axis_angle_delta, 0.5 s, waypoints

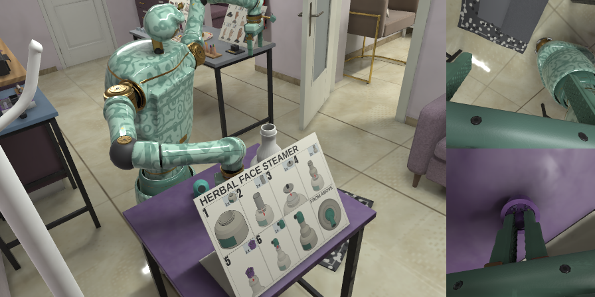R 566 -325 45, -1 0 -100, 85 53 -1, 10. L 338 440 288, 0 0 -100, 0 -100 0, 110. Base. Camera 954 -1026 792, -42 72 -55, 89 44 -10

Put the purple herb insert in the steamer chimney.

right position: 0.3 1.6 17.9; gripper: 0.0
left position: 0.0 0.0 0.0
base: 0.0 0.0 0.0
